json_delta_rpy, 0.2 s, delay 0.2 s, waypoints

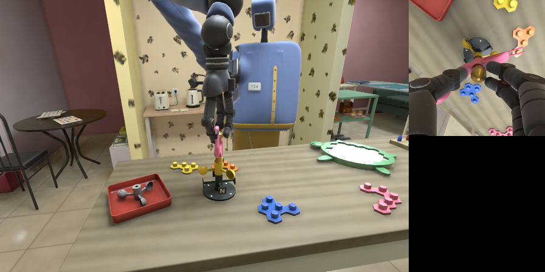R 775 -203 200, 0 0 -100, -94 35 0, 29, tips 0 -27 177, 15 25 178, -15 25 178. Camera 1355 -154 403, -93 -14 -34, -14 99 -4

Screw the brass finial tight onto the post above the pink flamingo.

{"arm": {"position": {"x": -1.1, "y": 2.5, "z": 0.4}, "rotation": {"roll": -0.1, "pitch": -0.3, "yaw": 48.2}, "thumb": {"thumb_x": 0.0, "thumb_y": -0.1, "thumb_z": 0.0}, "index": {"index_x": 0.0, "index_y": 1.0, "index_z": -0.1}, "middle": {"middle_x": 0.0, "middle_y": 0.5, "middle_z": -0.1}}}
